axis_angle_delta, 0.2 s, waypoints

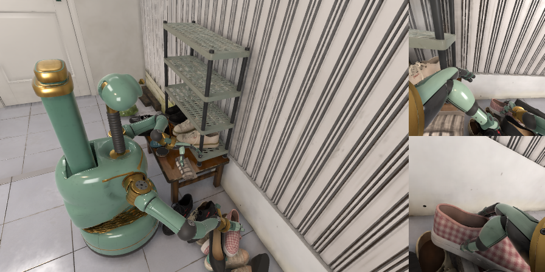R 488 -334 117, 31 32 -89, 76 -65 3, 58, tips 13 4 105, 18 74 105, 3 77 105. L 344 -103 441, 19 -76 -62, -97 -24 0, 81, tips 13 16 100, 17 -95 101, 3 -94 103. Camera -4 -727 1150, 42 66 -62, 88 -47 9

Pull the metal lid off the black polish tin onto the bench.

right position: 0.0 -0.2 0.7; rotation: 0.60 0.79 -0.08 6.7; gripper: 4.4; thumb: 0.4 5.0 -1.8; index: -0.1 -3.5 -0.8; middle: 0.1 -2.2 -0.4
left position: 0.0 0.0 0.0; rotation: -0.70 -0.71 0.13 0.1; thumb: 0.0 0.0 0.0; middle: 0.0 0.0 0.1
